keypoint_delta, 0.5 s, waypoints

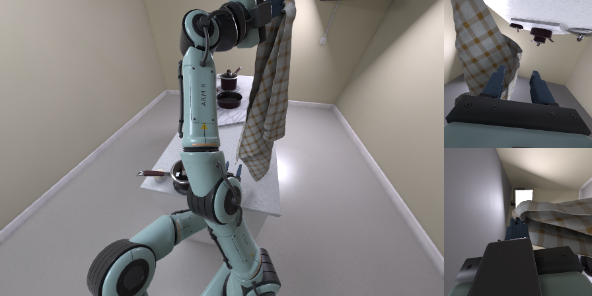R 129 0 470, 77 -21 60, 27 96 -1, 3. L 54 538 435, 29 7 96, -96 0 29, 49. Camera 1623, 0 69 72, 100 0 0

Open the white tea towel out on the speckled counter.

R501500499496496502498505502 L514503550505500498496500501
